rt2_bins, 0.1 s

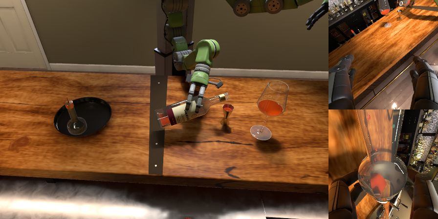R 562 -541 1203, 40 -70 -59, 41 -43 80, 57, tips 19 -38 146, 18 34 146, -18 40 146, -18 -42 147. L 673 224 1345, 27 -75 -60, -95 -12 -28, 126, tips 18 74 147, 18 -74 147, -18 -74 147, -18 74 147. Camera 1018 -1071 1851, -56 48 -68, 66 75 -1

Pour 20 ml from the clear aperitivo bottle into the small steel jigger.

0 128 128 129 121 132 128 170 128 128 128 128 128 128 128 128 128 128 128 128 128 128 128 128 128 128 0 128 128 128 128 128 128 128 128 128 128 128 128
